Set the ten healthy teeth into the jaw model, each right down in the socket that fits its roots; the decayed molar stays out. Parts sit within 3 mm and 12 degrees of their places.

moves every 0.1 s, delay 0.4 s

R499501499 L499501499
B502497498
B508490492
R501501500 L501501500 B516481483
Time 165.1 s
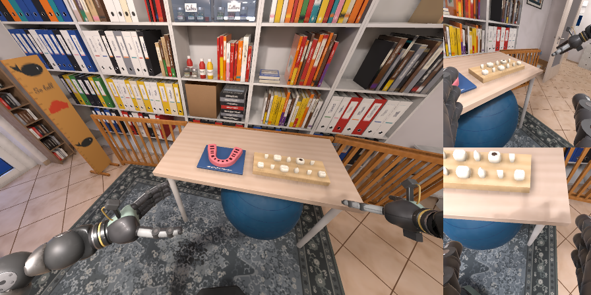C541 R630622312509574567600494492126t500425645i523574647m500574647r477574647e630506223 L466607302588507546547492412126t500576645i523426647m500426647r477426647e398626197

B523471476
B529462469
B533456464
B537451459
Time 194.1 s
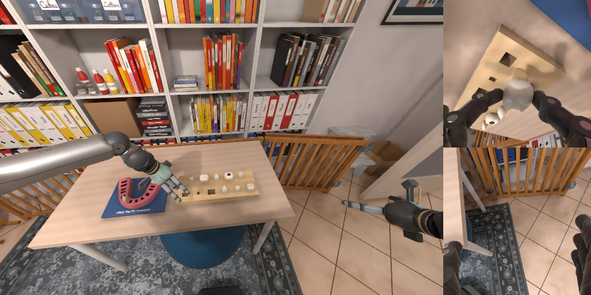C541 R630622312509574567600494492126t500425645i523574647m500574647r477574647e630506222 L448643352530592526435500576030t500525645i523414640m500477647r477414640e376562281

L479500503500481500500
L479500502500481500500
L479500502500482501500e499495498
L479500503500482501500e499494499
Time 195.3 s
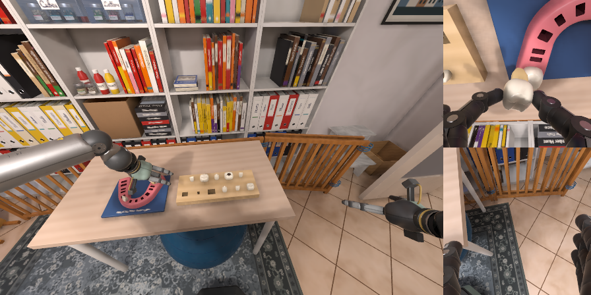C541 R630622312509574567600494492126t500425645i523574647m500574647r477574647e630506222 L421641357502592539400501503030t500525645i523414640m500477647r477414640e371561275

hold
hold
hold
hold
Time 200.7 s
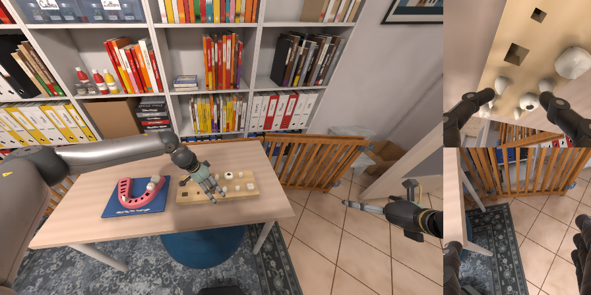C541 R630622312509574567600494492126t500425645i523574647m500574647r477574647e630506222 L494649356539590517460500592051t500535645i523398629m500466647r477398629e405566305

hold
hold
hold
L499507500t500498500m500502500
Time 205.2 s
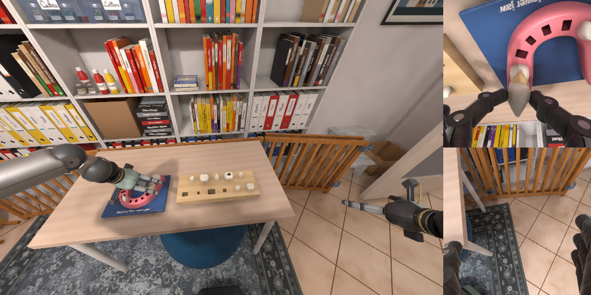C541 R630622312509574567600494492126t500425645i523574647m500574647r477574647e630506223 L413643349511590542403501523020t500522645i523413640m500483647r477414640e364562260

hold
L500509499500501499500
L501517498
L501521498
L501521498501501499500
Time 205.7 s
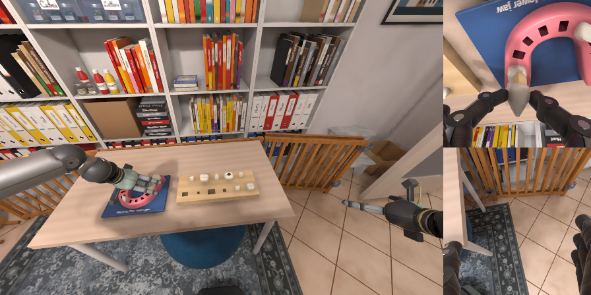C541 R630622312509574567600494492126t500425645i523574647m500574647r477574647e630506223 L413643349510590542403500523020t500522645i523413640m500483647r477414640e364562260

L500519499
L499516499
L500513499
L500512499
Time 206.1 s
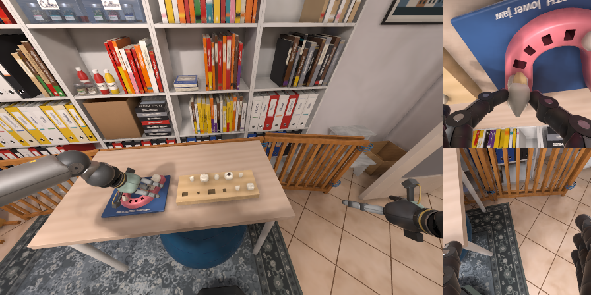C541 R630622312509574567600494492126t500425645i523574647m500574647r477574647e630506222 L413651348512590542403501525020t500522645i523413640m500483647r477414640e364565260

L500511499
L500509499e501498503
L500507499
L500504499
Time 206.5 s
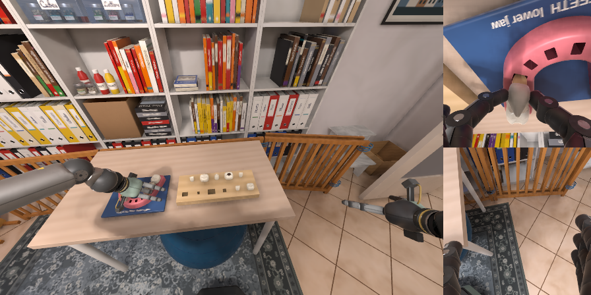C541 R630622312509574567600494492126t500425645i523574647m500574647r477574647e630506222 L413657348512590542403502525020t500522645i523413640m500483647r477414640e364567260

L500503499
L500502499
hold
hold
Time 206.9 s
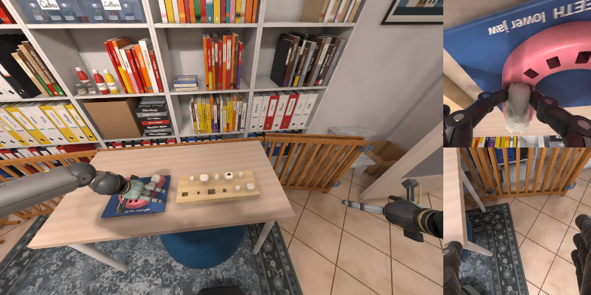C541 R630622312509574567600494492126t500425645i523574647m500574647r477574647e630506222 L413660348512590542403502525020t500522645i523413640m500483647r477414640e365567261

L500501499t500497500m500504499
Lt500500501m500501500
L500500499t500501500m500499500
hold
L500500499t500501499m500499499
L500499499t500501500m500499500
L500498500t500505500i500499499m500495500r500499499
L500497500t500508500i500492495m500490500r500492495
L499494499t500510500i500490494m500489500r500488492
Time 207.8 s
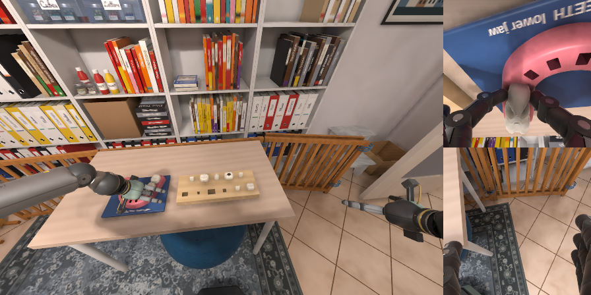C541 R630622312509574567600494492126t500425645i523574647m500574647r477574647e630506223 L413660348512590542403502525023t500523645i523413640m500482647r477414640e364567261

L500489499t500507500i500491494r500488492
L505480500t500503500i500492494r500492494
L512474501500501500500i500494495r500495496
L528478502500506500500
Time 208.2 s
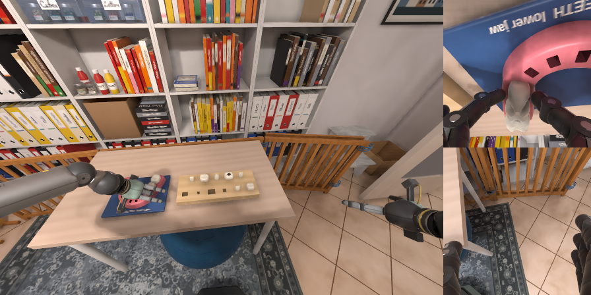C541 R630622312509574567600494492126t500425645i523574647m500574647r477574647e630506223 L413659348512590542403502525035t500528645i523409638m500476647r477409638e364567261

L543485503500510500500
L551494504500513500500i500499499r500499499
L552500504500515500500i500499499e518497532
L553502504500516500500e520497533
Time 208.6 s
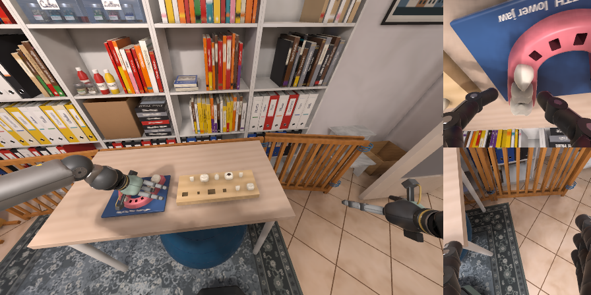C541 R630622312510574567600494492126t500425645i523574647m500574647r477574647e630506223 L417650349513590542404502526045t500533645i523399631m500470647r477399631e365564263

L552501504500516500500
L551502503500516500500
L552502504501516500500
L553502504501515500500
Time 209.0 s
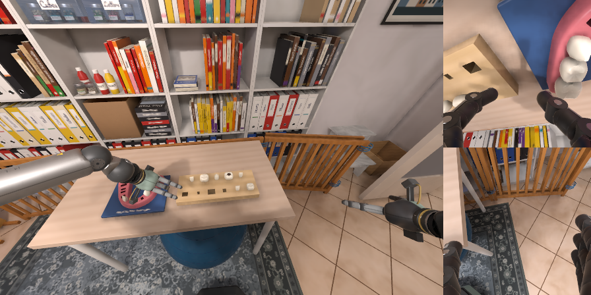C541 R630622312510574567600494492126t500425645i523574647m500574647r477574647e630506222 L439647350521590538411501545045t500533645i523398629m500470647r477398629e372564276

L552502504500515499500
L551501504500516499500e533500528
L552501504501516500500e536496528
L552501504501515500500
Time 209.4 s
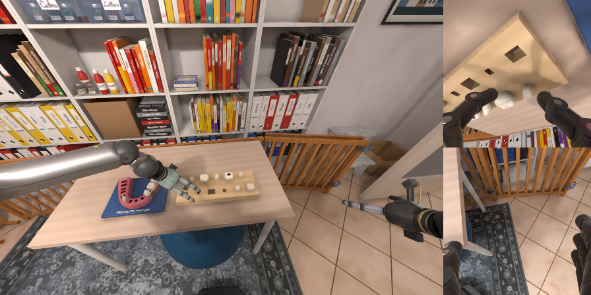C541 R630622312509574567600494492126t500425645i523574647m500574647r477574647e630506222 L462648352529590533424501565045t500533645i523397629m500470647r477398629e384566289

L551502504501515500500
L552502504500516499500
L552502504500515499500
L550503504501513500500
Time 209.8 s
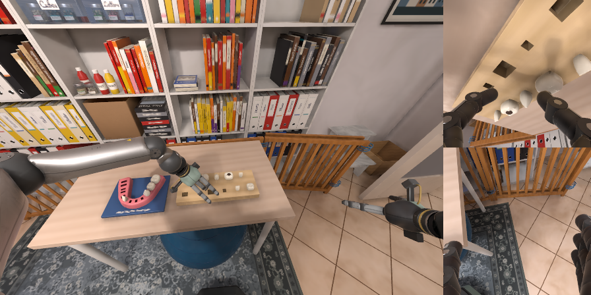C541 R630622312510574567600494492126t500425645i523574647m500574647r477574647e630506222 L485648354536590525441500581045t500533645i523397629m500470647r477398629e399566301

L547504503501511500500
L536507502501507500500
L524509501
L510507500
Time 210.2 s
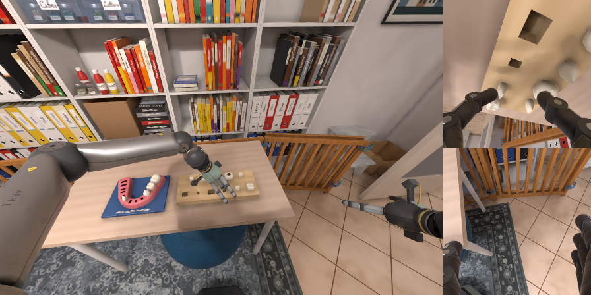C541 R630622312509574567600494492126t500425645i523574647m500574647r477574647e630506222 L508649356541590517461501592045t500533645i523397629m500470647r477398629e418567310

hold
hold
hold
L499508499t500498500m500503500
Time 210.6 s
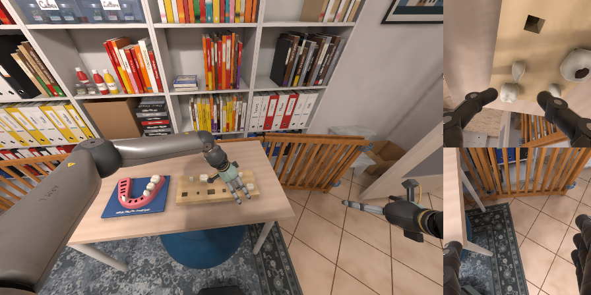C541 R629622312509574567600495492126t500425645i523574647m500574647r477574647e629506222 L522652358542590514470500595045t500533645i523397629m500470647r477398629e429569312

L499515499t500495500m500506500
L499519499t500495500e504505500
L500518500500500499500t500495500m500506500
L499517499t500495500m500506500
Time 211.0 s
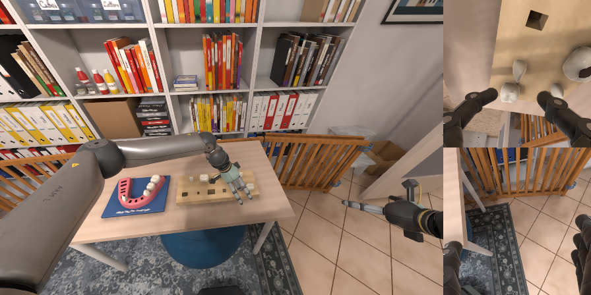C541 R629622312509574567600494492126t500425645i523574647m500574647r477574647e630506222 L522652358542590514469500595045t500533645i523397629m500470647r477398629e429570312

L499513499t500495500m500506500
L499508499t500495500m500506500
L499504499t500495500m500506500
L499502499t500495500m500506500
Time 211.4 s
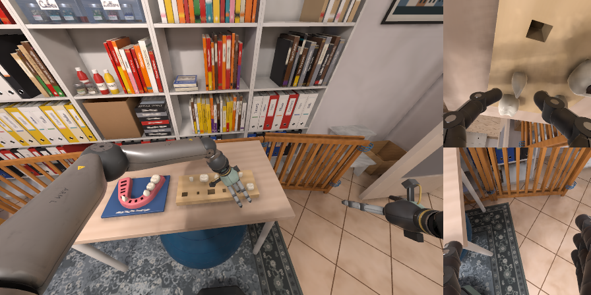C541 R629622312509574567600494492126t500425645i523574647m500574647r477574647e630506222 L522660358542590513469500595033t500528645i523397629m500476647r477398629e430574312

Lt500495500m500506500
Lt500495500m500506500
Lt500499500m500502499
Lt500497499i500502502m500507497r500502502
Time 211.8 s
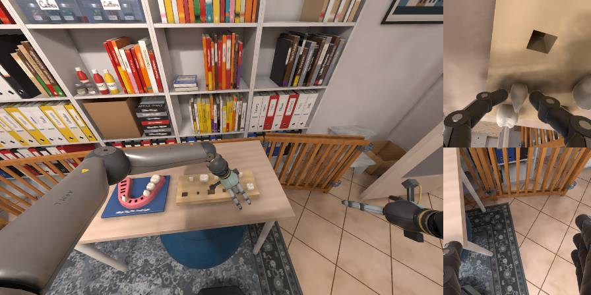C541 R629622312509574567600494492126t500425645i523574647m500574647r477574647e630506222 L522663358542590514469500595021t500522645i523397629m500483647r477398629e431575311

Lt500496498i500506505m500508496r500506505
Lt500494498m500509497
L500496499i500506505m500508497r500506505
L500490499i500506505r500506505
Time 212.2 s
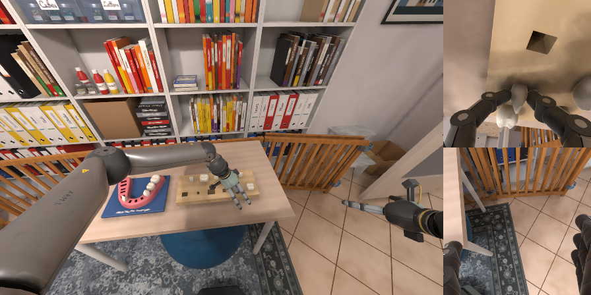C541 R629622312509574567600494492126t500425645i523574647m500574647r477574647e630506222 L522663358542590514469500595015t500520645i523397629m500486648r477398629e431575312

L499478499i500507505r500507505
L496467499i500505503r500504503
L485461498500498500500
L473461496500496500500i500503502r500501501
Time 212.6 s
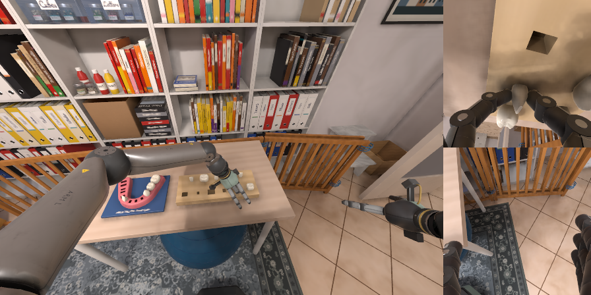C541 R629622312509574567600494492126t500425645i523574647m500574647r477574647e630506222 L522662357542590514469500595014t500519645i523404634m500487647r477404635e430574312

L461473494500494500500
L452485493500492500500i500503502r500499499e457487487
L447495492499492500500
L447499492499492500500
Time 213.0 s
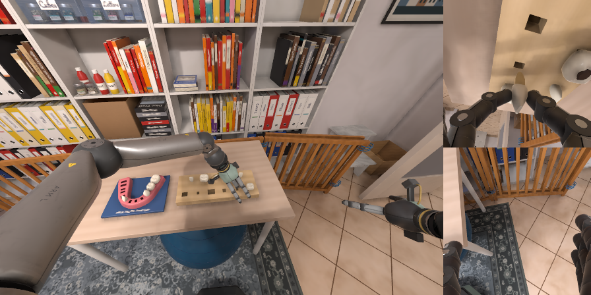C541 R629622312509574567600495492126t500425645i523574647m500574647r477574647e629506222 L518648357542590515467500594014t500519645i523410639m500487647r477409638e422566311

L447501492500492500500
L447501492500492500500
L447500492500492500500
L447500492500491500500e465495472
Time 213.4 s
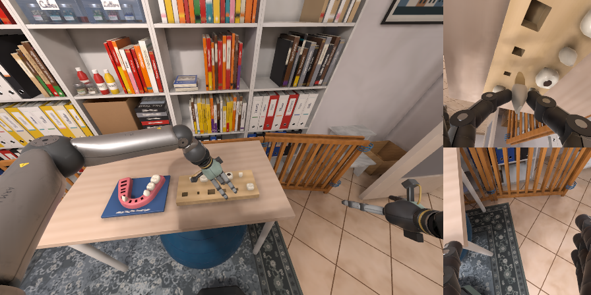C541 R630622312509574567600494492126t500425645i523574647m500574647r477574647e630506222 L498642354540590519457500590014t500519645i523413641m500487647r477411640e403563304

L447500492500491500500e466495469
L447500492500492500500e469494469
L447502492499492500500
L447501492500492500500
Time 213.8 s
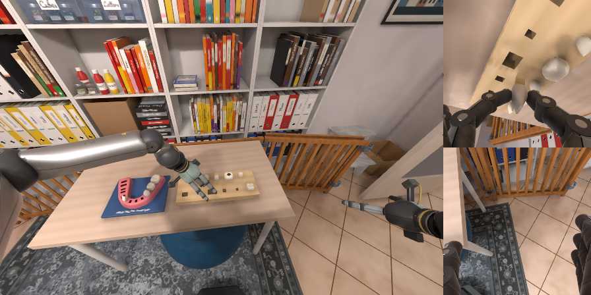C541 R630622312509574567600495492126t500425645i523574647m500574647r477574647e630506222 L475642351537589525446500584014t500519645i523413641m500487647r477412641e385563291

L446500492500492500500
L446500492500492500500
L447500493500492500500
L447501492500491500500
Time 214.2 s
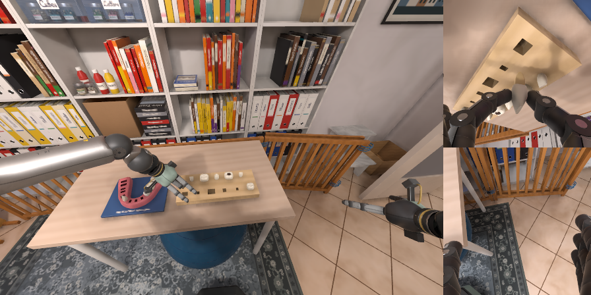C541 R630621312509574567600494492126t500425645i523574647m500574647r477574647e629505222 L452641348534589529435500576014t500519645i523413641m500487647r477412641e372561277

L449501492500492500500e487495470
L450503493500494501500
L462506494
L475509496500499500500
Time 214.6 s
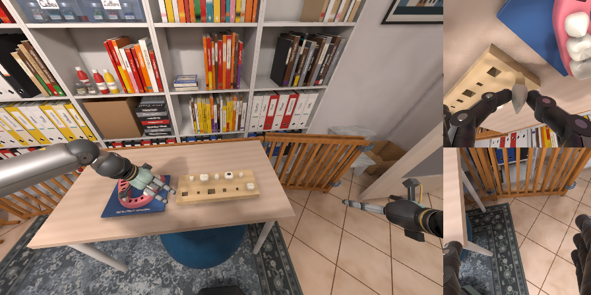C541 R630621312509574567600494492126t500425645i523574647m500574647r477574647e630505222 L429640346531589533427500568014t500519645i523413641m500487647r477412641e364561261

L488505498
hold
L500501499
hold
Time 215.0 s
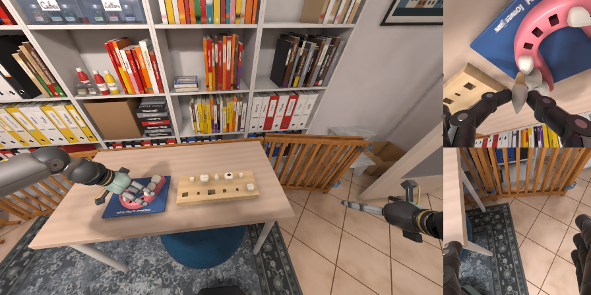C541 R630623312509574567600494492126t500425645i523574647m500574647r477574647e631507223 L410643343528589535422500562014t500519645i523413641m500487647r477412641e361562252

L500502499
L500508499500501500500
L500515498499502500500
L500519498
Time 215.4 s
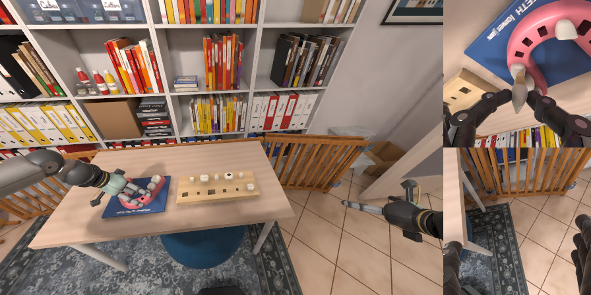C541 R630623312509574567600494492126t500425645i523574647m500574647r477574647e631506223 L408644343528589535422500562014t500519645i523413641m500487647r477412641e360562251

L501521499500501500500
L501519499
L500515499
L499514499
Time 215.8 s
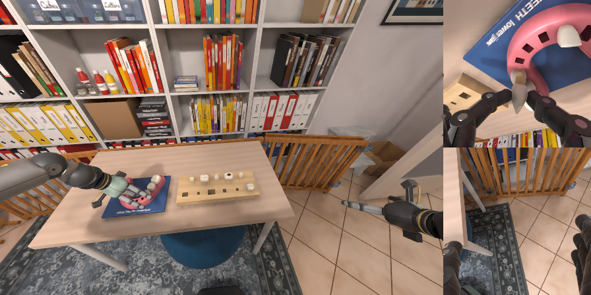C541 R630623312509574567600494492126t500425645i523574647m500574647r477574647e631506223 L408649343529590533423501564014t500519645i523413641m500487647r477412641e361563252

L500512499
L501511499
L500509499
L500507499
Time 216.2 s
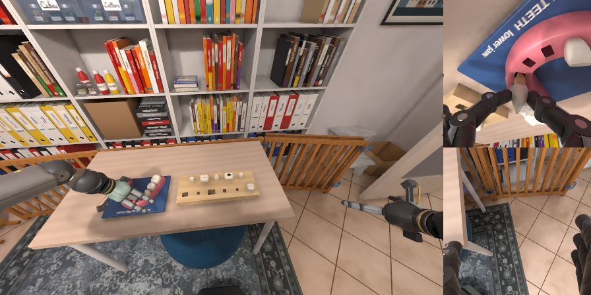C541 R630623312509574567600494492126t500425645i523574647m500574647r477574647e631506223 L408657343529590533423501564014t500519645i523413641m500487647r477412641e362566254

L500505499
hold
hold
Lt500497499m500504499r500497498
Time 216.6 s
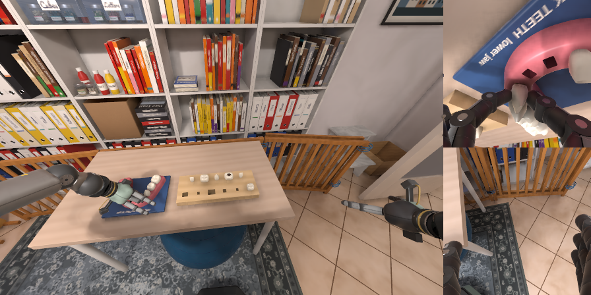C541 R630623312509574567600494492126t500425645i523574647m500574647r477574647e631506223 L409660342529590533423501564014t500519645i523413641m500487647r477412641e362567255

L500501499t500499500m500501500r500499500
L500500499t500501500m500499500
Lt500501500
L500500500t500502500m500499500r500501500
L500499500m500499500r500500501
L500498499t500505500i500499499m500495500r500499499
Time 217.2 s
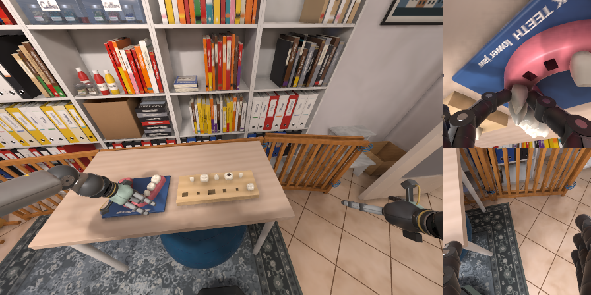C541 R630623312509574567600494492126t500425645i523574647m500574647r477574647e631506223 L409661343529590533423501564015t500519645i523413641m500486647r477412640e362567255

L500497499t500508500i500492495m500490500r500492495
L500494499t500510500i500488492m500488500r500494496
L500489500t500510500i500489492m500488500r500487490
L504481501500501500500i500493494m500492499r500491493
